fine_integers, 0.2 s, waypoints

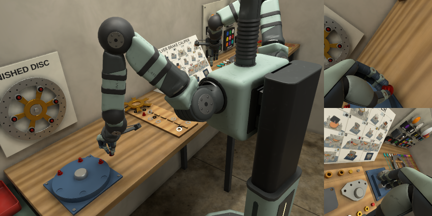R 454 -301 1068, 0 1 -100, 62 -79 -1, 81, tips 13 -10 103, 18 89 104, 3 90 105, -11 90 102. L 338 402 925, 3 2 -100, -99 -10 -4, 4, tips 13 -29 104, 21 -46 106, 6 -46 105, -8 -35 51. Base. Camera -392 672 1511, 71 -51 -49, -62 -78 -8
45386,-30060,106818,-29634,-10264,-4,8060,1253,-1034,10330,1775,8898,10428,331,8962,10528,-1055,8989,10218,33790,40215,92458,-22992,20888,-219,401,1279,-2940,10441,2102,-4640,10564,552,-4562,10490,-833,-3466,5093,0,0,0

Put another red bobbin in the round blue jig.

45369,-30065,106846,-29628,-10322,51,8060,1251,-1032,10330,1776,8896,10428,329,8961,10529,-1056,8988,10219,29707,44892,92262,-23470,20228,-192,3,1495,-3528,10270,1939,-4200,10435,537,-4504,10467,-831,-3468,5084,23,54,-2
